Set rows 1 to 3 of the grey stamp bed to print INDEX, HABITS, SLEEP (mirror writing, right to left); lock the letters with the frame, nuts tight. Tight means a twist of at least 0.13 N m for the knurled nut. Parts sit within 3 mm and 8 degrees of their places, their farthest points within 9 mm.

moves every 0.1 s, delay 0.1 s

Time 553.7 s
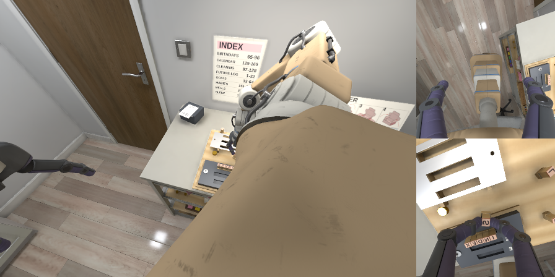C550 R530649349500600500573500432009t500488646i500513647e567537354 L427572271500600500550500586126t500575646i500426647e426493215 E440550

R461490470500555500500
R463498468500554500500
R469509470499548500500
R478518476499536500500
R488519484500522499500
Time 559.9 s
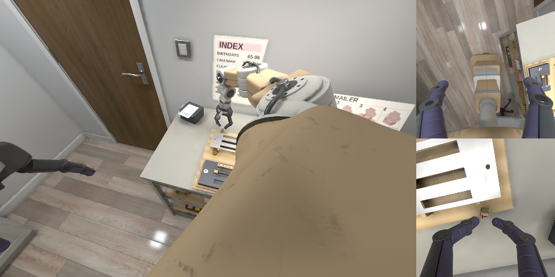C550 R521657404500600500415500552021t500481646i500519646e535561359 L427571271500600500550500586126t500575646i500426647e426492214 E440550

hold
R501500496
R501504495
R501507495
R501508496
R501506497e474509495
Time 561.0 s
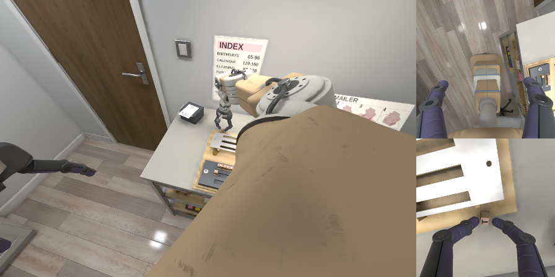C550 R521662404500600500415500552021t500481646i500519646e526565357 L427572271500600500550500586126t500575646i500426647e426493214 E440550

hold
hold
R501498494t500505500i500496500e504500501
Re508499501
Rt500505500i500495500
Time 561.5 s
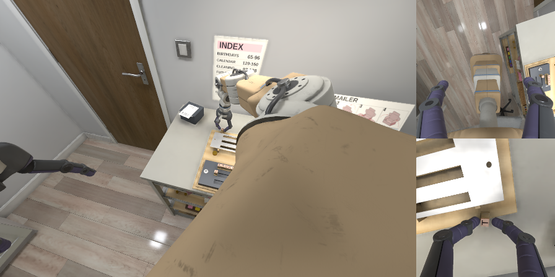C550 R521663404500600500415500552018t500483646i500517646e527565357 L427572271500600500550500586126t500575646i500426647e426493214 E440550

R501496495t500505500i500495500
R501490495t500505500i500495500
R501481495t500502499i500496498
R501469496500499500500t500506497i500488495
R501462492500497500500t500511494i500481491
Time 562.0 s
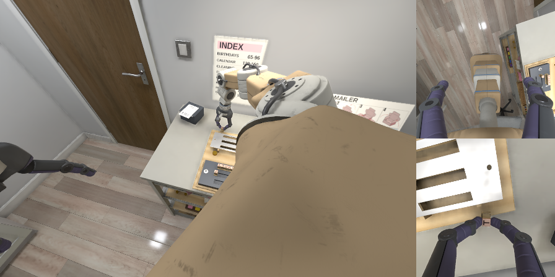C550 R521658404500600500414500552011t500487646i500514647e535562358 L427572271500600500550500586126t500575646i500426647e426493214 E440550

R498470479500487500500t500512494
R496482464500476500500t500513495i500482492
R495492448499465501500
R494496438499457501500t500512495
R493498433499453500500i500481492
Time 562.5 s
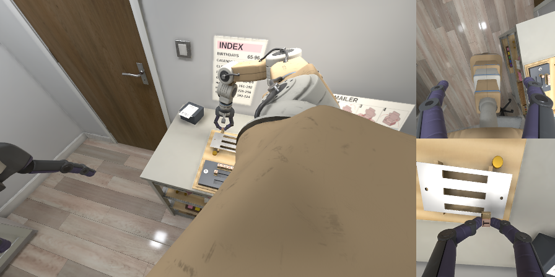C550 R520647387500600501401500513009t500488646i500513646e555551358 L427572271500600500550500586126t500575646i500426647e426493214 E440550

R492499432498452500500
R493500434498453500500
R493500433498453500500
R493500433499453500500
R493499436499455500500
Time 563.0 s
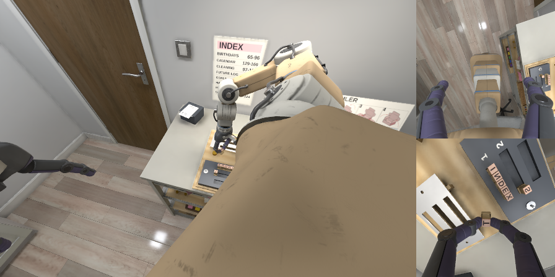C550 R516647352500600501427501431009t500488646i500513646e560547357 L427572271500600500550500586126t500575646i500426647e426493215 E440550

R494499445499461500500
R496500459499471500500e484518501
R498507476499483500500
R499515489
R501517496
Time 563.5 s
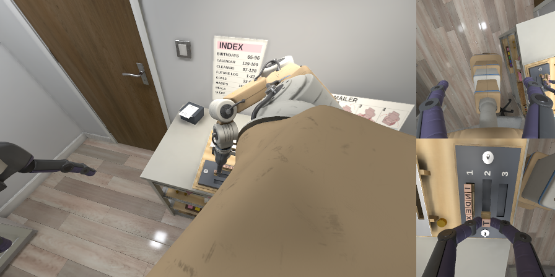C550 R513650331500600500474500403009t500488646i500513646e554557357 L427572271500600500550500586126t500575646i500426647e426493215 E440550

R501512499500500500500
R500506499
hold
hold
R500499499
R500501500499500501500
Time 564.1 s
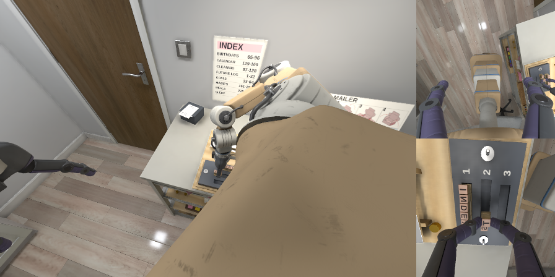C550 R513655330500600500474500403009t500488646i500513646e553560356 L427572271500600500550500586126t500575646i500426647e426493215 E440550

R500501500
R500500499
R500501499
R500503499
R500503498
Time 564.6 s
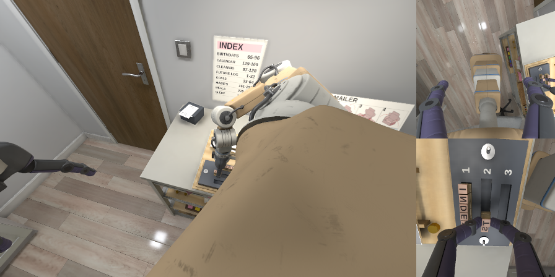C550 R513656331499600499474499403009t500488646i500513646e554560356 L427572271500600500550500586126t500575646i500426647e426493215 E440550

R499503498
R499503499
R499503499
hold
hold
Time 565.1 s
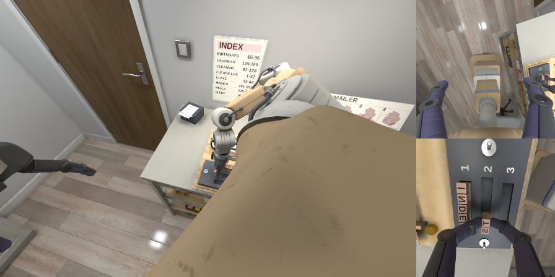C550 R512658331499600499474499403009t500488646i500513646e554561356 L427572271500600500550500586126t500575646i500426647e426493215 E440550

hold
Rt500507497i500491496
Rt500500501i500499500
Rt500498500i500502500
Rt500496500i500504500
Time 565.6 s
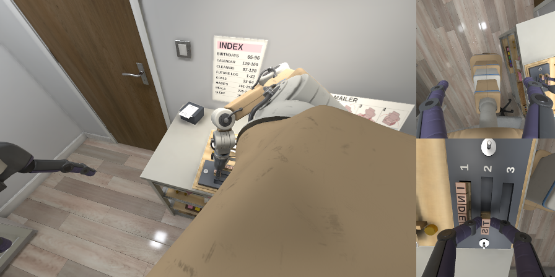C550 R512658331499600499474499403010t500487646i500513646e554561356 L427572271500600500550500586126t500575646i500426647e426493215 E440550

Rt500496499
Ri500503500
Rt500498500
hold
R500498499
R500496499
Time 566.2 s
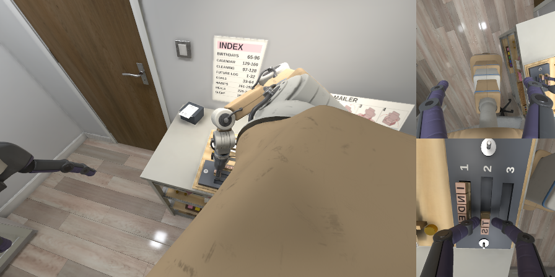C550 R512658331499600499474499403019t500482646i500518647e554561356 L427572271500600500550500586126t500575646i500426647e426493215 E440550

R500492499
R500489499
R500482499
R500472498
R500471498
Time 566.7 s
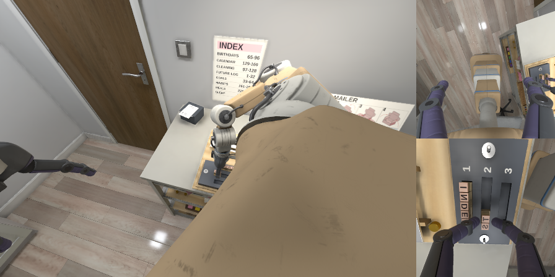C550 R512652331499600499474499403020t500482646i500518647e554557357 L427572271500600500550500586126t500575646i500426647e426493215 E440550

R501479499
R500488499
hold
hold
hold
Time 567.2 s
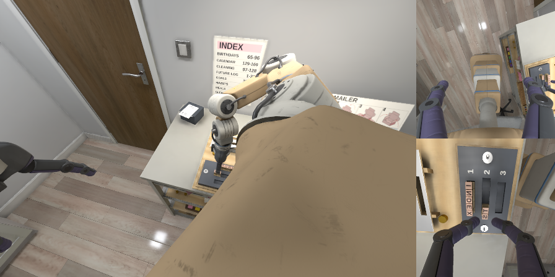C550 R512644331499600499474499403020t500482646i500518647e554555357 L427572271500600500550500586126t500575646i500426647e426493215 E440550

hold
B499500500
B491498497
B477494491
B463490486
B454488483
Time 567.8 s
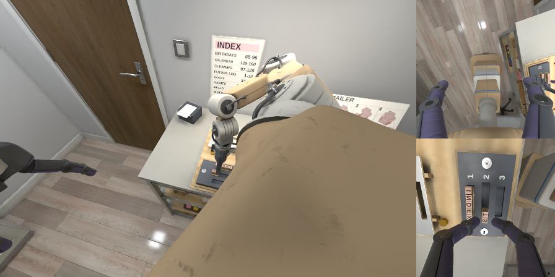C550 R513645331500600499474499403020t500482646i500518647e557555357 L428572271501600500550500586126t500575646i500426647e429493214 E440550

B450488482
B455489483
B465491487
B479494492
hold
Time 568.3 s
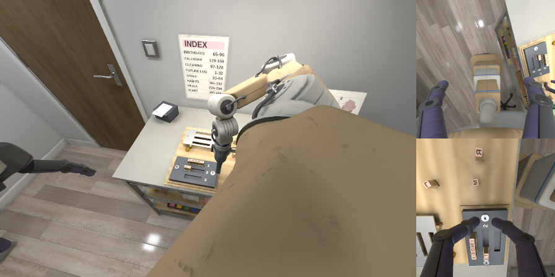C550 R511645331499600499474499403020t500482646i500518647e552555358 L426572271500600500550500586126t500575646i500426647e424493215 E440550

hold
hold
hold
hold
hold
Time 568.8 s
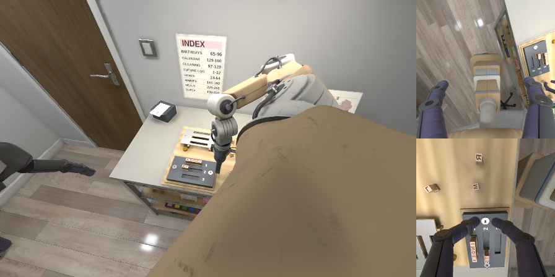C550 R512645331499600499474499403020t500482646i500518647e555555357 L427572271501600500550500586126t500575646i500426647e427493215 E440550

hold
hold
hold
hold
R506498501500503500500
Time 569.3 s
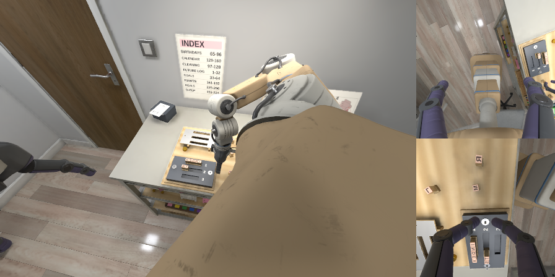C550 R512645331499600499474499403020t500482646i500518647e554555357 L427572271500600500550500586126t500575646i500426647e426493215 E440550

R514498506500507500500
R528499515500515500500
R542499523500523500500
R551498529500528500500t500499500
R554497532500530500500
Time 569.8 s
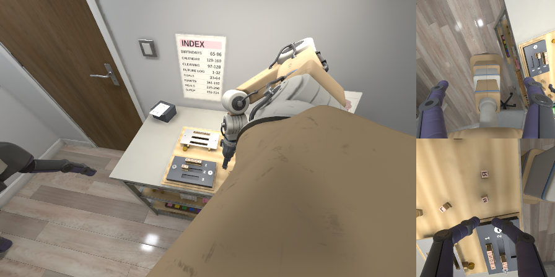C550 R523645337499600499454499411020t500482646i500518647e564543355 L427572271500600500550500586126t500575646i500426647e426493215 E440550

R554497533500530500500
R554499532501530500500
R553502531501530500500
R553506531501530500500
R554511531500529500500
